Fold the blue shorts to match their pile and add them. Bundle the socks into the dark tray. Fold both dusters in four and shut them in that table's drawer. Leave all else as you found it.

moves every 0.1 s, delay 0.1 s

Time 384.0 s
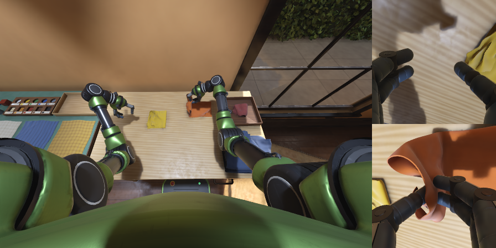C562 R510678395466593509594534500000t500493643i512508645m488507645e552634303 L402670361500600500594500535050t500534645i512467647m488467647e425643284 E500562

hold
hold
hold
hold
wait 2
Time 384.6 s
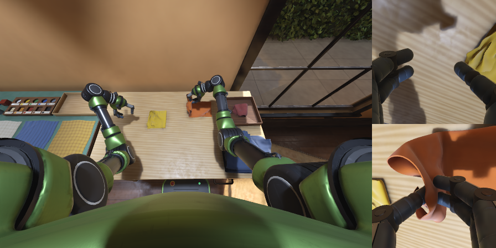C562 R510678395466594509594534500000t500493643i512508645m488507645e552634303 L402670361500600500594500535050t500534645i512467647m488467647e425643284 E500562

hold
hold
hold
hold
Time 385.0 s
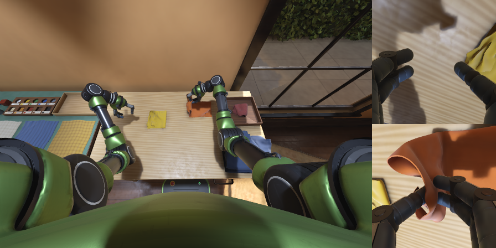C562 R510678395466593509594534500000t500493643i512508645m488507645e552634303 L402670361500600500594500535050t500534645i512467647m488467647e425643284 E500562

hold
hold
hold
hold
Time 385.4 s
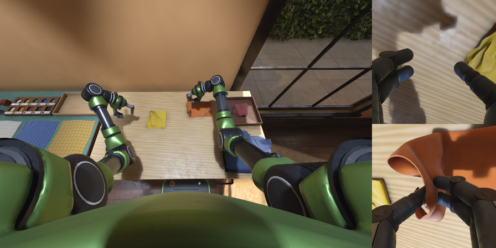C562 R510678395466593509594534500000t500493643i512508645m488507645e552634303 L402670361500600500594500535050t500534645i512467647m488467647e425643284 E500562

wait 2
R501499498
R506500498501500502500
R512500499501501504500
R520502499502501507500
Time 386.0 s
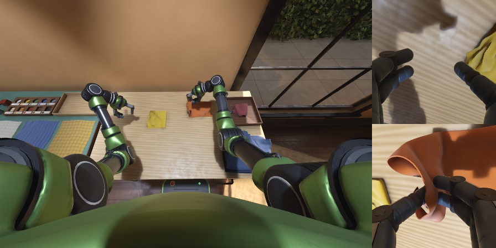C562 R511678394465593509594535500000t500493643i512508645m488507645e552635303 L402670361500600500594500535050t500534645i512467647m488467647e425643284 E500562

R526503499502501509500
R528506498503501511500
R529507499503502511500
R528509499503502511500
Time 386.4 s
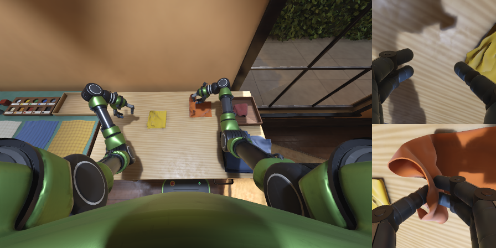C562 R518679395457589512590544500000t500493643i512508645m488507645e556636301 L402670361500600500594500535050t500534645i512467647m488467647e425643284 E500562

R528510499503502510500
R527513498503502510500
R526515498503502510500
R525517498503502509500
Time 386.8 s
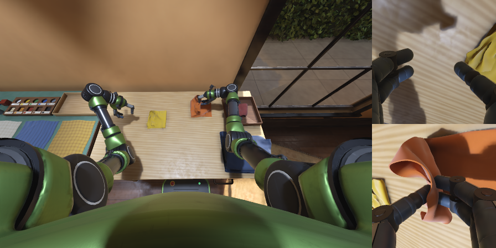C562 R527682395446583516584555500000t500493643i512508645m488507645e562636300 L402670361500600500594500535050t500534645i512467647m488467647e424643284 E500562

R523518499503502509500
R522519499503502509500
R520520499502502508500
R517518499502502507500
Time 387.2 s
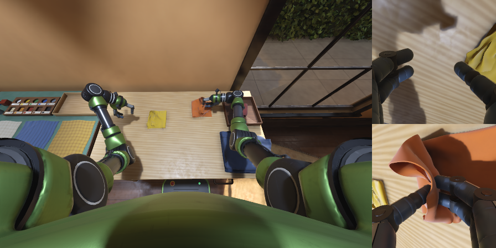C562 R535689395437575520577564500000t500493643i512508645m488507645e566635302 L402670361500600500594500535050t500534645i512467647m488467647e424643284 E500562

R512514499502501505500
R508508498
hold
hold
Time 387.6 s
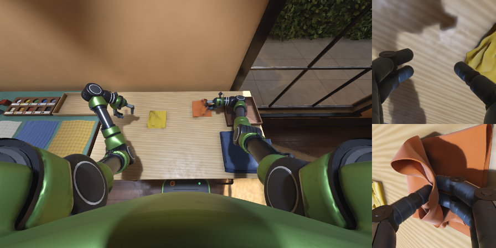C562 R539694395432570523572569500000t500493643i512508645m488507645e570631306 L402670361500600500594500535050t500534645i512467647m488467647e424643284 E500562

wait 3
R499499499
hold
R499499499
hold
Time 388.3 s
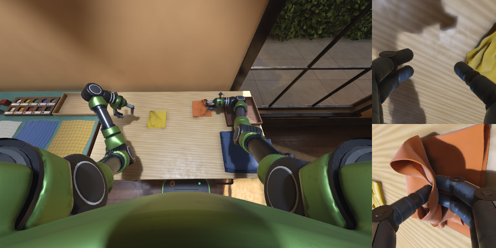C562 R539694395433570522572569501000t500493643i512508645m488507645e570631306 L402670361500600500594500535050t500534645i512467647m488467647e424643284 E500562

hold
R499498499t500506497i500496498m500496498
R499497499t500495501i500506501m500506501
R499496498t500483503i500516502m500517502
R499496498t500478503i500520502m500520502
hold
